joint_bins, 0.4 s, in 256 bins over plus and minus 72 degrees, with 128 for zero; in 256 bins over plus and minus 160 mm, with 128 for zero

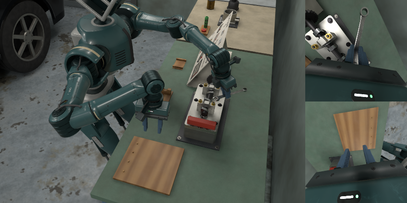R joints 97 75 -76 110 -81 109 121, 384 -374 1054, 0 0 -100, -99 -10 0, 40. L joints 103 -17 -109 31 -82 88 -91, 608 -43 1012, 25 19 -95, 67 -74 3, 13. Torso joints 368. Base. Camera 616 -1061 1823, -24 71 -66, 95 32 0

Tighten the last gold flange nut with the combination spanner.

128 128 128 128 128 128 128 93 123 131 130 129 126 116 98 0 128 128 128 128
